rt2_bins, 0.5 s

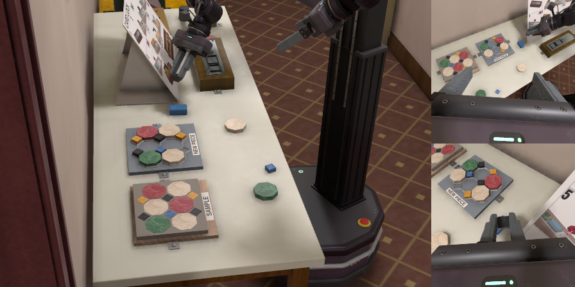R 562 -55 975, 68 25 -69, 35 -94 0, 21. L 496 371 1248, 37 -64 -68, -86 -52 1, 110. Base. Camera 1411 1453 1920, -45 -69 -57, -84 54 0

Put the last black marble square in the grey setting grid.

0 170 212 106 128 128 128 255 128 128 128 128 128 128 0 128 128 128
